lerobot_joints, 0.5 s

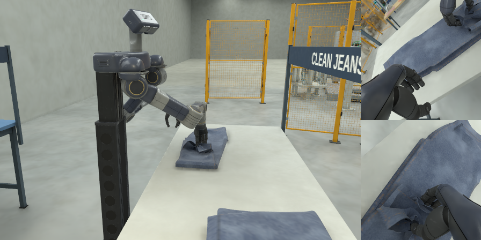R joints -28 60 -75 57 59 -73 -8, 324 211 41, 0 -42 -91, 0 91 -42, 39, tips 15 20 124, 21 74 125, 4 74 125, -13 73 122, -28 75 109. L joints -9 -40 87 109 75 -86 -63, 129 467 87, 0 -1 -100, -100 0 0, 37, tips 15 -21 124, 21 -73 126, 4 -73 126, -12 -73 122, -28 -75 109. Torso joints 626. Base. Camera 466 -1438 616, -14 96 -25, 99 15 0
{"right_j1.pos": -28.4, "right_j2.pos": 60.1, "right_j3.pos": -75.2, "right_j4.pos": 56.9, "right_j5.pos": 58.7, "right_j6.pos": -73.2, "right_j7.pos": -7.7, "right_grip.pos": 41, "right_thumb_x.pos": 14.9, "right_thumb_y.pos": 19.8, "right_thumb_z.pos": 124.2, "right_index_x.pos": 20.8, "right_index_y.pos": 73.8, "right_index_z.pos": 124.9, "right_middle_x.pos": 4.0, "right_middle_y.pos": 73.7, "right_middle_z.pos": 124.8, "right_ring_x.pos": -12.7, "right_ring_y.pos": 73.3, "right_ring_z.pos": 121.8, "right_little_x.pos": -28.1, "right_little_y.pos": 74.7, "right_little_z.pos": 109.5, "left_j1.pos": -9.2, "left_j2.pos": -40.4, "left_j3.pos": 86.5, "left_j4.pos": 108.6, "left_j5.pos": 74.9, "left_j6.pos": -85.8, "left_j7.pos": -63.3, "left_grip.pos": 39, "left_thumb_x.pos": 15.2, "left_thumb_y.pos": -20.6, "left_thumb_z.pos": 124.1, "left_index_x.pos": 20.9, "left_index_y.pos": -72.9, "left_index_z.pos": 125.7, "left_middle_x.pos": 3.8, "left_middle_y.pos": -73.1, "left_middle_z.pos": 125.6, "left_ring_x.pos": -12.3, "left_ring_y.pos": -73.4, "left_ring_z.pos": 122.0, "left_little_x.pos": -28.1, "left_little_y.pos": -75.1, "left_little_z.pos": 109.2, "t1.pos": 626.1, "forward.pos": 0.0, "left.pos": 0.0, "turn_left.pos": 0.0}

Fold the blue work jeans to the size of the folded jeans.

{"right_j1.pos": -25.5, "right_j2.pos": 58.8, "right_j3.pos": -76.0, "right_j4.pos": 60.0, "right_j5.pos": 58.5, "right_j6.pos": -69.1, "right_j7.pos": -7.5, "right_grip.pos": 42, "right_thumb_x.pos": 15.3, "right_thumb_y.pos": 18.8, "right_thumb_z.pos": 124.0, "right_index_x.pos": 21.0, "right_index_y.pos": 74.6, "right_index_z.pos": 125.2, "right_middle_x.pos": 3.6, "right_middle_y.pos": 74.9, "right_middle_z.pos": 125.2, "right_ring_x.pos": -12.5, "right_ring_y.pos": 74.5, "right_ring_z.pos": 121.7, "right_little_x.pos": -27.9, "right_little_y.pos": 77.1, "right_little_z.pos": 108.9, "left_j1.pos": -9.2, "left_j2.pos": -40.3, "left_j3.pos": 86.5, "left_j4.pos": 108.5, "left_j5.pos": 74.8, "left_j6.pos": -85.8, "left_j7.pos": -63.3, "left_grip.pos": 39, "left_thumb_x.pos": 15.2, "left_thumb_y.pos": -20.1, "left_thumb_z.pos": 124.1, "left_index_x.pos": 20.9, "left_index_y.pos": -72.9, "left_index_z.pos": 124.9, "left_middle_x.pos": 3.8, "left_middle_y.pos": -73.1, "left_middle_z.pos": 125.6, "left_ring_x.pos": -12.2, "left_ring_y.pos": -73.5, "left_ring_z.pos": 121.9, "left_little_x.pos": -28.0, "left_little_y.pos": -75.3, "left_little_z.pos": 109.2, "t1.pos": 626.4, "forward.pos": 0.1, "left.pos": 0.2, "turn_left.pos": 0.0}
